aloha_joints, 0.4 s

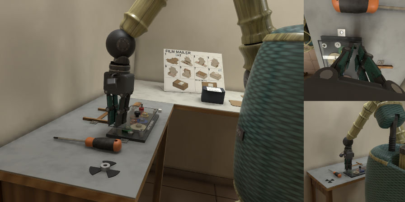R joints 159 -3 17 126 -6 -33 132, 558 -77 51, 0 0 -100, 94 -34 0, 15. Torso joints 449. Base. Camera 405 589 293, 7 -97 -25, -99 -9 9
[2.773, -0.058, 0.298, 2.207, -0.106, -0.572, 2.309, 0.13, 0.449, 0.000, 0.000, 0.000]

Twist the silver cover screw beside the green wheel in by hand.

[2.687, 0.125, 0.420, 2.179, -0.495, -0.653, 1.728, 0.13, 0.448, 0.000, 0.000, 0.000]
